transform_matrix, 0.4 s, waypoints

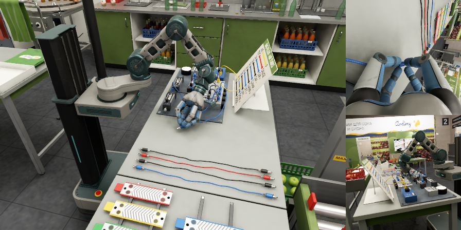R 466 -154 890, -34 -68 -65, -84 -10 54, 17, tips 0 -20 156, 16 0 155, 0 16 155, -18 0 155. Base. Camera 572 -1043 1584, -14 80 -59, 99 17 -1
matrix: 0.430 -0.835 -0.342 0.466 -0.727 -0.096 -0.680 -0.154 0.535 0.541 -0.648 0.890; gripper: 0.017; thumb: 0.000 -0.020 0.156; index: 0.016 0.000 0.155; middle: 0.000 0.016 0.155; ring: -0.018 0.000 0.155
base: 0.000 0.000 0.000

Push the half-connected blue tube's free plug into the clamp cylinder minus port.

matrix: 0.430 -0.835 -0.344 0.467 -0.727 -0.094 -0.681 -0.154 0.536 0.542 -0.647 0.891; gripper: 0.014; thumb: 0.000 -0.018 0.156; index: 0.015 0.000 0.155; ring: -0.016 0.000 0.154
